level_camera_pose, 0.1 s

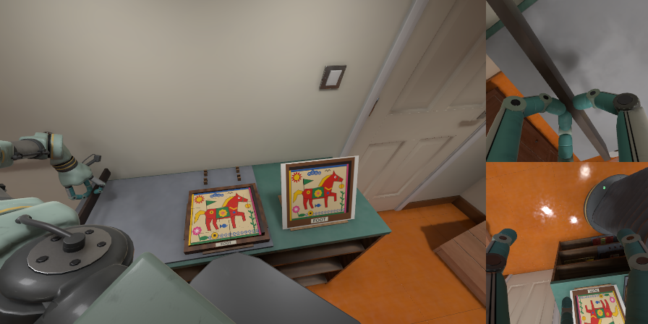R 454 319 -76, 0 100 0, -85 0 52, 142, tips 0 -82 147, 71 41 147, -71 41 147. L -600 571 437, 0 100 0, 99 0 16, 8, tips 0 16 132, 6 -7 130, -7 -7 130. Base. Camera 1418, 0 67 74, 100 0 0
R613580231500600500415500552142t500500500i500500500m500500500 L350643359500600500599500516008t500500500i500500500m500500500 B500500500

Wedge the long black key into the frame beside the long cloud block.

L358640360500600500597500525000t500492495i495506495m505506495
